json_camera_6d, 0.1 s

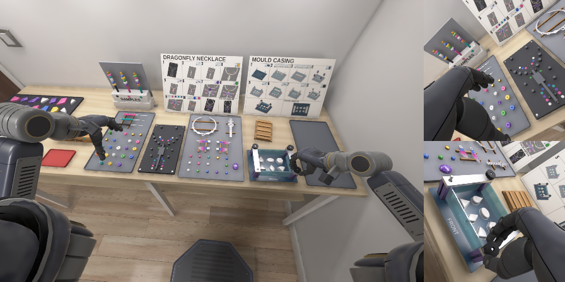R 336 112 645, 0 61 79, -49 -69 53, 19, tips 15 30 124, 23 63 125, 6 64 125, -10 41 57, -22 41 51. L -333 2 545, 0 61 79, -9 79 -61, 96, tips 15 12 123, 21 -106 124, 4 -106 125, -13 -107 122, -28 -104 102. Base. Camera 664, 0 -61 -79
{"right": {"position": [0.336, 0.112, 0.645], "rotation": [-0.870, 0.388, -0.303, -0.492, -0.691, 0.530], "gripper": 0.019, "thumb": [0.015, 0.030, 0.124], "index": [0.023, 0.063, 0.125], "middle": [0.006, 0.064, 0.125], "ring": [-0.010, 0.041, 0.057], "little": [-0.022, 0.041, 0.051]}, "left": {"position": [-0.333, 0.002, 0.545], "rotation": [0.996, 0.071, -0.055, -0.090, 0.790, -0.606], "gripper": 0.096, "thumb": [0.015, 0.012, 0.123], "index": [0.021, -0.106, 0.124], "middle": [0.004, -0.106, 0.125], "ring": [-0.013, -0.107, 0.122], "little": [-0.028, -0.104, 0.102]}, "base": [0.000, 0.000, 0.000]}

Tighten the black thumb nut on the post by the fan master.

{"right": {"position": [0.335, 0.111, 0.646], "rotation": [-0.991, 0.105, -0.086, -0.136, -0.786, 0.604], "gripper": 0.004, "thumb": [0.016, 0.041, 0.121], "index": [0.023, 0.060, 0.124], "middle": [0.006, 0.058, 0.123], "ring": [-0.010, 0.042, 0.057], "little": [-0.022, 0.042, 0.051]}, "left": {"position": [-0.333, 0.003, 0.545], "rotation": [0.996, 0.071, -0.055, -0.090, 0.791, -0.605], "gripper": 0.096, "thumb": [0.015, 0.012, 0.123], "index": [0.021, -0.106, 0.124], "middle": [0.004, -0.106, 0.125], "ring": [-0.013, -0.107, 0.122], "little": [-0.028, -0.104, 0.102]}, "base": [0.000, 0.000, 0.000]}
